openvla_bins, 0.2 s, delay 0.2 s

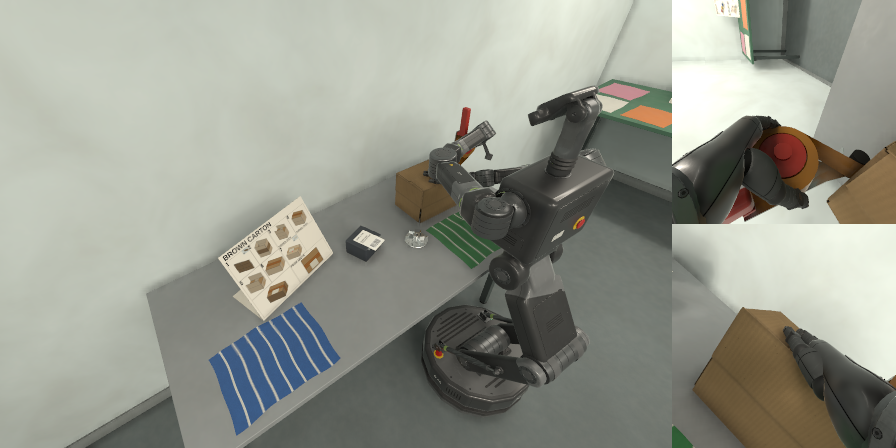R 483 -157 1516, -26 50 83, -70 -69 19, 31, tips 56 104 74, 27 146 94, 5 154 101, -18 146 97, -40 124 84. L 620 -368 1543, -41 11 91, -86 28 -42, 96, tips 17 7 124, 21 -112 120, 5 -110 125, -12 -107 122, -28 -106 101. Base. Camera 1876, -8 -74 -67

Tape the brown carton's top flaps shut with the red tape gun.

128 128 128 128 128 128 70 128 128 128 128 128 129 128 128 128 128 127 129 128 127 128 128 123 123 128 128 128 235 128 128 128 128 128 128 128 128 128 128 128 128 128 128 128 128 128 128
